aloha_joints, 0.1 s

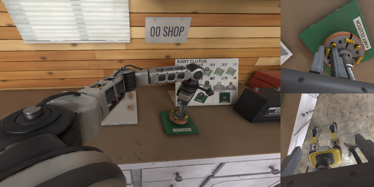R joints 136 28 -84 88 -46 115 -107, 325 -104 433, 0 0 -100, 0 -100 0, 110. L joints 80 39 -78 74 81 -94 -45, 539 248 73, 0 1 -100, -98 -18 0, 14. Torso joints 453. Base. Head 50 33. Camera 97 68 447, 54 64 -54, 77 -64 0
[1.392, 0.673, -1.354, 1.292, 1.406, -1.640, -0.790, 0.13, 2.381, 0.481, -1.467, 1.532, -0.805, 2.014, -1.870, 1.00, 0.453, 0.000, 0.000, 0.000, 0.873, 0.575]

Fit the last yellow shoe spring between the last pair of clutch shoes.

[1.391, 0.671, -1.356, 1.290, 1.405, -1.640, -0.790, 0.20, 2.381, 0.481, -1.467, 1.532, -0.805, 2.014, -1.869, 1.00, 0.453, 0.000, 0.000, 0.000, 0.873, 0.574]
